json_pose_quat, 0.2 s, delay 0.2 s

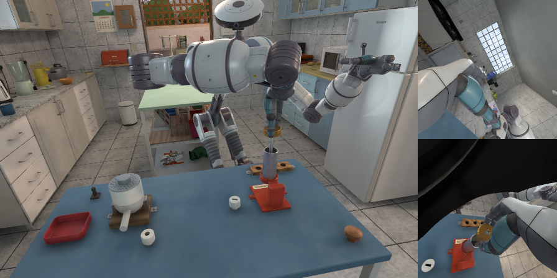R 683 -248 1083, -1 0 -100, -65 76 1, 48, tips 22 24 153, 34 92 155, 9 92 154. L 738 104 1262, 1 -99 17, -100 -2 -8, 119, tips 21 14 152, 30 -130 154, 6 -130 154. Camera 1193 -757 1388, -80 42 -44, 49 87 -5
{"right": {"position": [0.683, -0.248, 1.083], "rotation": [0.002, 0.347, -0.938, -0.002], "gripper": 0.048, "thumb": [0.022, 0.024, 0.153], "index": [0.034, 0.092, 0.155], "middle": [0.009, 0.092, 0.154]}, "left": {"position": [0.738, 0.104, 1.262], "rotation": [0.516, 0.440, -0.473, 0.563], "gripper": 0.119, "thumb": [0.021, 0.014, 0.152], "index": [0.030, -0.130, 0.154], "middle": [0.006, -0.130, 0.154]}}

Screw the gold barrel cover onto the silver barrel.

{"right": {"position": [0.684, -0.248, 1.079], "rotation": [0.014, 0.346, -0.938, 0.004], "gripper": 0.033, "thumb": [0.024, 0.049, 0.147], "index": [0.033, 0.078, 0.152], "middle": [0.009, 0.079, 0.151]}, "left": {"thumb": [0.021, 0.013, 0.152]}}
